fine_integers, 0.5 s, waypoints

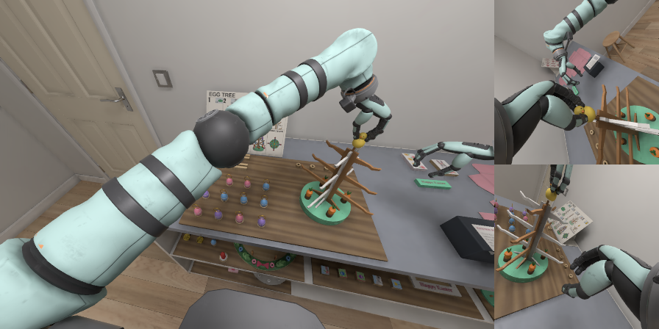R 515 -427 242, -3 31 -95, 77 62 17, 28, tips 13 19 105, 20 59 105, 5 60 105. L 513 -219 332, 10 -3 -99, -3 100 -4, 10, tips 12 -29 104, 20 -52 106, 5 -52 105. Base. Head 10 41. Camera 113 12 583, 70 13 -70, 17 -99 -1
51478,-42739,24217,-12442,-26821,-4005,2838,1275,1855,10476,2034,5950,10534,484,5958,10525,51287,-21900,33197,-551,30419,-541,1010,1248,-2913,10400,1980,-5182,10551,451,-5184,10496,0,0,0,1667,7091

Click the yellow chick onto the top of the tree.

51407,-42842,24204,-12452,-26830,-3978,2822,1197,1840,10478,2031,5948,10532,481,5909,10523,51130,-21852,33192,-658,30397,-537,0,1409,-4323,9891,1783,-4187,10154,448,-4515,10208,-23,96,0,1674,7084
